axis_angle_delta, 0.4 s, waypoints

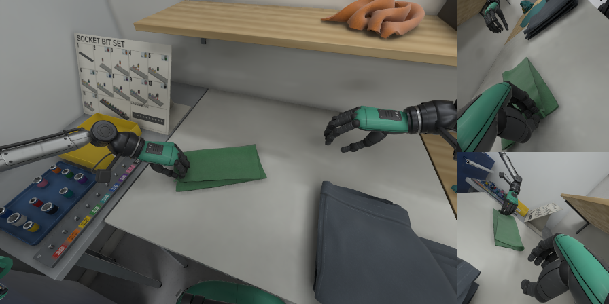R 501 -219 930, 10 39 -92, 18 90 40, 34, tips 14 22 124, 21 71 126, 4 71 125, -12 72 122, -27 74 109. L 423 219 816, 7 -13 -99, -21 97 -14, 0, tips 16 -45 120, 20 -59 124, 4 -58 124, -13 -56 121, -28 -58 109. Base. Head 8 42. Camera 138 12 1287, 64 10 -76, 14 -99 -2

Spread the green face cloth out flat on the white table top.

right position: 0.1 0.0 0.0; gripper: 3.4; thumb: 0.0 0.0 0.0; index: 0.0 0.0 0.0; middle: 0.0 0.0 0.0; ring: 0.0 -0.1 0.0; little: 0.0 0.0 0.0
left position: 0.0 -0.1 -0.3; rotation: 0.63 0.64 -0.44 0.2; thumb: 0.4 -2.4 -1.3; index: 0.0 1.9 -0.7; middle: 0.1 0.9 -0.3; ring: 0.0 0.2 0.0; little: 0.0 0.2 0.0
base: 0.0 0.0 0.0
head: -0.1 0.0
